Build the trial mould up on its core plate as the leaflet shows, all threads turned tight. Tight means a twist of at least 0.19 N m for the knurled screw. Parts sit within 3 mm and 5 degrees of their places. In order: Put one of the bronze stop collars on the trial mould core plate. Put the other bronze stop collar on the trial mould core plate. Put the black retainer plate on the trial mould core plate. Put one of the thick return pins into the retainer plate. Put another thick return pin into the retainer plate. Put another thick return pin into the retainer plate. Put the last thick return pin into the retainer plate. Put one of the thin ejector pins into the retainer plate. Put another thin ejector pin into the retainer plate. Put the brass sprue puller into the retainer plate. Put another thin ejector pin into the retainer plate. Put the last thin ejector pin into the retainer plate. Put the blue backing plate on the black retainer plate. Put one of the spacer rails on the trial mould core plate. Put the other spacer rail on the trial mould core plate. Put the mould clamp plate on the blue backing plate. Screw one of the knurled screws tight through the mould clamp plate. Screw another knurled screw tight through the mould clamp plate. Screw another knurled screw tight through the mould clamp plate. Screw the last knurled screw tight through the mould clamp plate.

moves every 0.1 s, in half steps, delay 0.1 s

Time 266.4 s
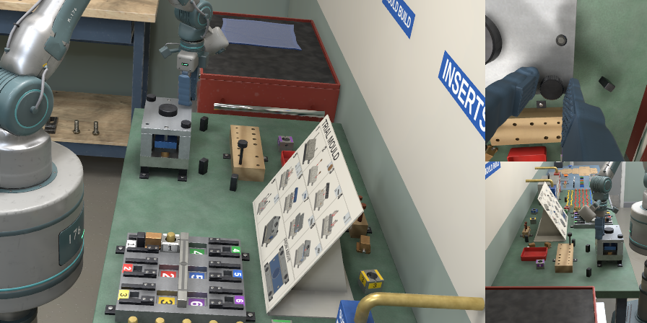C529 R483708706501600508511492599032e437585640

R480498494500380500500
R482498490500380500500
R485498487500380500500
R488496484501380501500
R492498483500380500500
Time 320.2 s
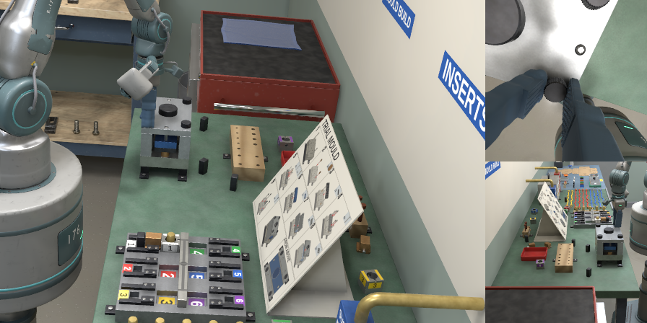C529 R460708661500600492505492400023e423569619

R486502503499610501500
R486502505499610501500
R487500507499610501500
R491500508500610503500
R493500510500610503500
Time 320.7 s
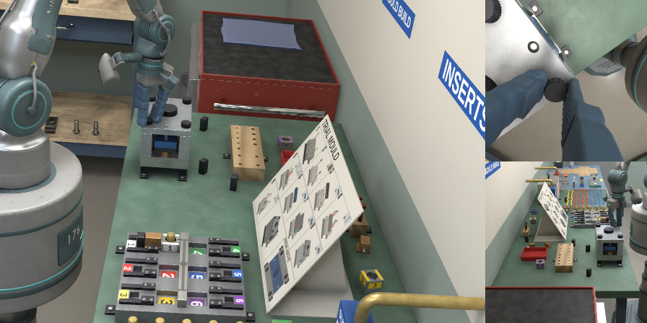C529 R457708662493600495418492444023e423569619

R496500510500610503500
R496500510500610503500
R500500508500610503500
R501500507500612503500
R504502507501610501500
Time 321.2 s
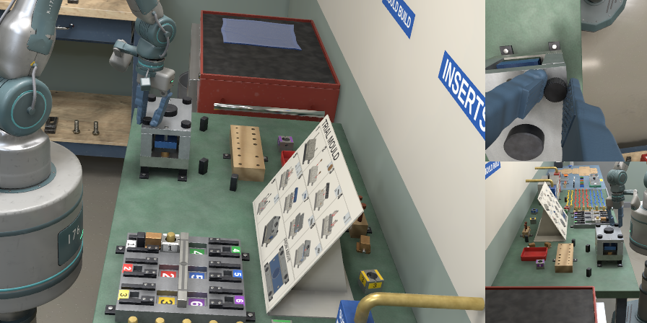C529 R457708665492600503409491541023e423569618

R506502506501610501500
R506502503500610500500
R507502502500610500500
R507502499500610500500
R507502496499610501500
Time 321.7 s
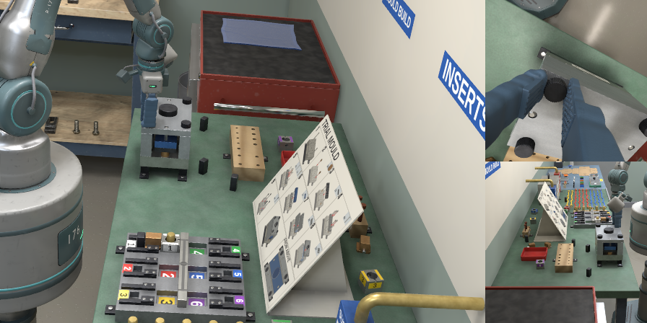C529 R460708667498600509487491599023e422568617

R507502493499610501500
R506502492499610501500
R504502487497610500500
R503502486497612500500
R500502486499612501500
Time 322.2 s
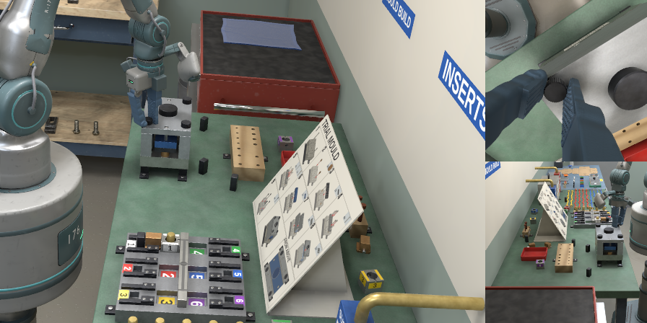C529 R462708666506600506578492563023e421568617

R497502486499604501500
R496502490499574501500
R496502493499540501500
R494502494499518501500
hold
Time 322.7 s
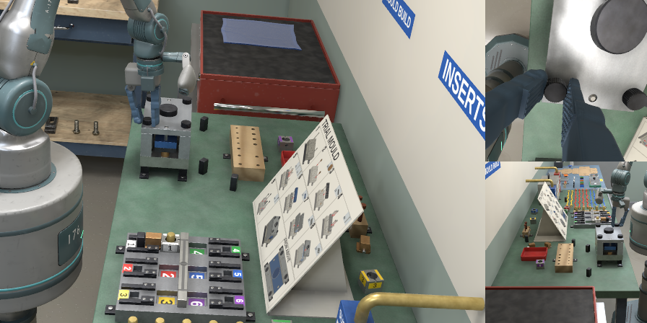C529 R463708664508600499599492490023e421568618

hold
R494502497500500500510
R494502497500500500509
hold
hold
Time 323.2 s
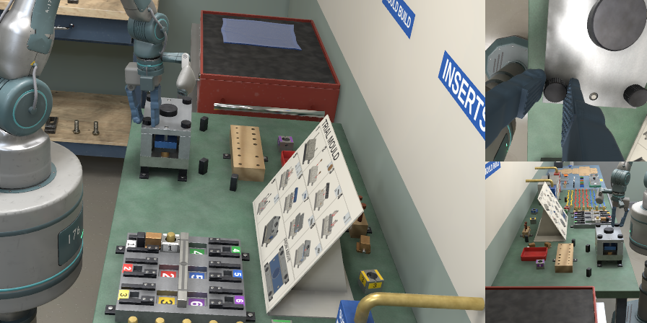C529 R463708664508600499599492488033e421568618

R496500499500490500500
R497498503500452500500
R500496508501412501500
R497496514501390501500
R493496513501386499500
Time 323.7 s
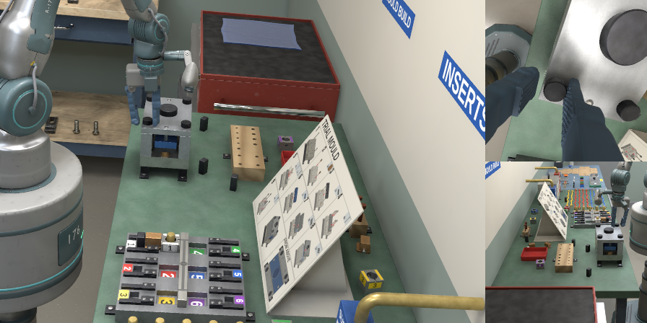C529 R463708665507600502597493522032e421568617

R488498511501388499500
R486496508503388500500
R484496504503388500500
R484498501503386500500
R482498498501386501500
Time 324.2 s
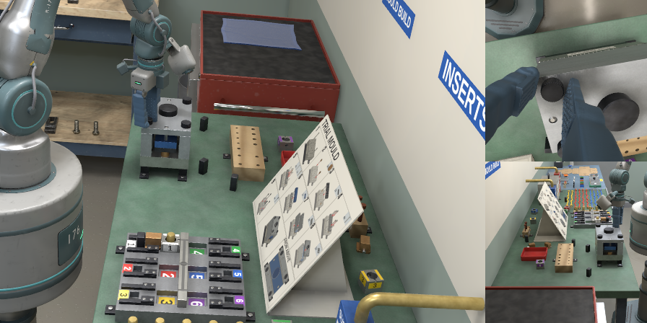C529 R460708668501600508519492598032e422568617

R480498497500388500500
R483498494501388499500
R485498490501388501500
R488496487501388501500
R490496484501388501500
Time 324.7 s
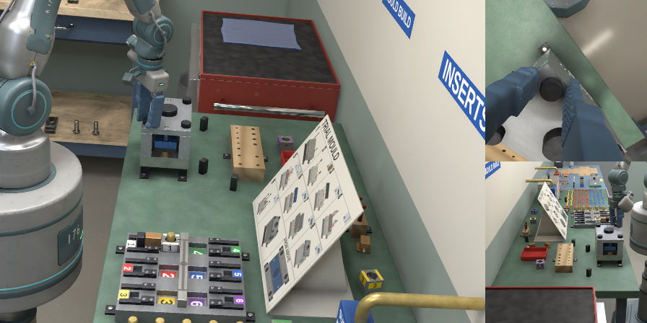C529 R457708666492600505425491565032e423569617

R492498483503388500500
R495498483501388499500
R499498482500388500500
R502498484500388500500
R506498486500388500500
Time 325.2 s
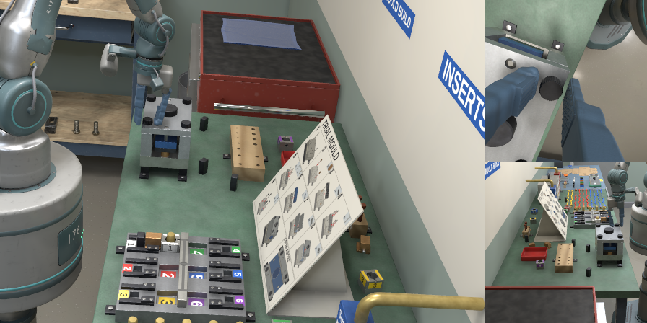C529 R456708663491600498403490477032e423569618

R509498486500388500500
R510500487501388499500
R511500492501394499500
R507500499500424500500
R504502504500460500468
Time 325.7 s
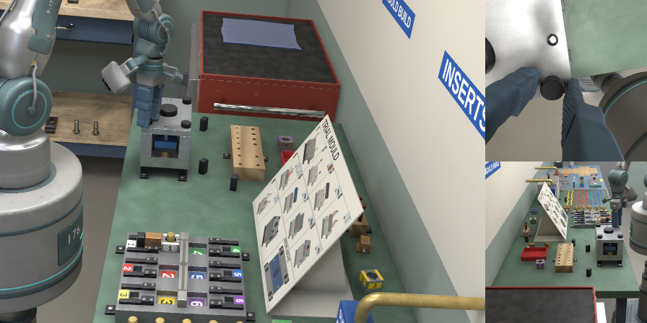C529 R458708660496600492471491405032e423569619

R501502504500484500500
hold
hold
R497502500501508499500
R493502501501548499500
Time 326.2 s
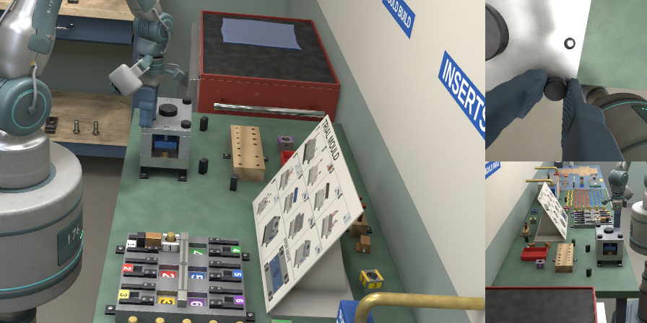C529 R459708661498600490490490401024e423570620

R489502503500590500500
R487502504500610500500
R489502505500614500500
R490502507500614500500
R493502507500614500500
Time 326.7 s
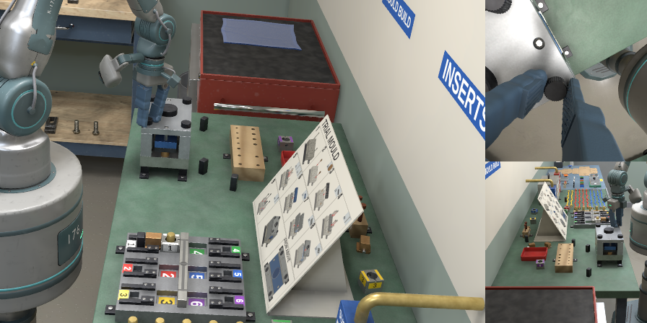C529 R457708662492600495419490442024e424570619

R494502508499614501500
R497502508499614501500
R500502508500614500500
R501502507500614500500
R503502506500614500500
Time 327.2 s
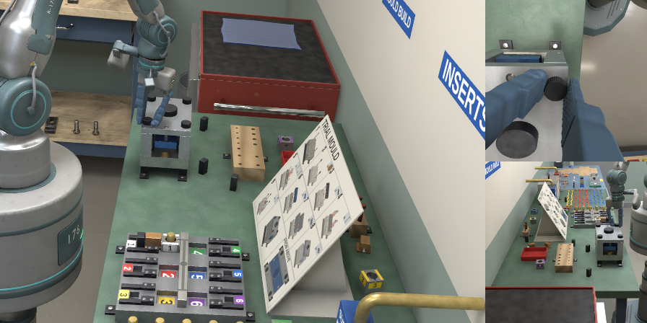C529 R457708665491600503409491541024e424569618

R504502504499614501500
R506502503499614501500
R506502500499614501500
R506502497497614500500
R507502496497614500500
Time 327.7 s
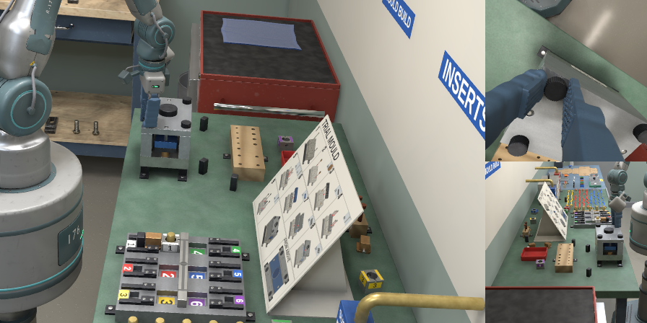C529 R460708667497600509479491597024e423569617

R507502493497616500500
R506502492497616500500
R503502489499614501500
R502502487499614501500
R499502487499614501500
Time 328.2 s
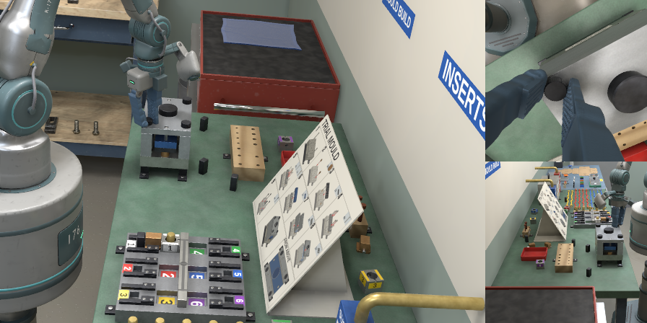C529 R463708666506600506580492559024e421568617

R497502486499608501500
R496502490499576501500
R494502494499540501500
R494502497499520501500
R494502497499514501500
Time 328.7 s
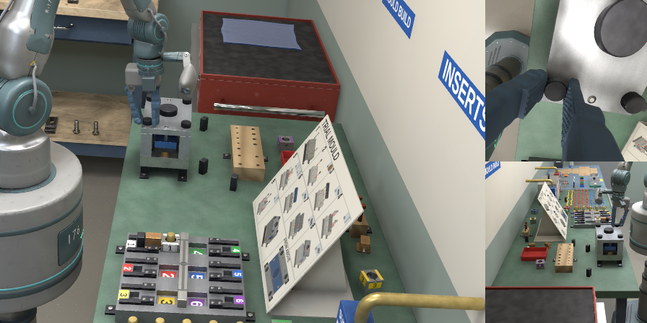C529 R463708664508600500600492497024e421568618

R494502497500510500500
R494502497501510501500
hold
hold
R496502499500502500510
